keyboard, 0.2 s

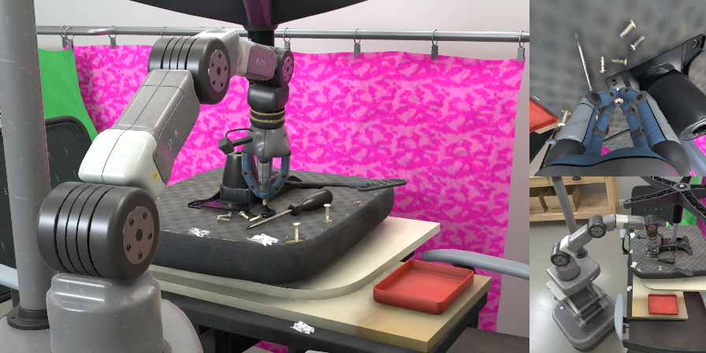R -8 364 1368, -5 98 20, 13 -19 97, 4, tips 0 -8 124, 9 0 124, 0 10 125, -8 0 124. Camera 533, -1 24 97, 100 2 0

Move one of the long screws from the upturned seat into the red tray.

> a1 r14 x3 thumb 0 8 -2 index -3 0 -4 middle 0 -9 -5 ring 3 0 -4
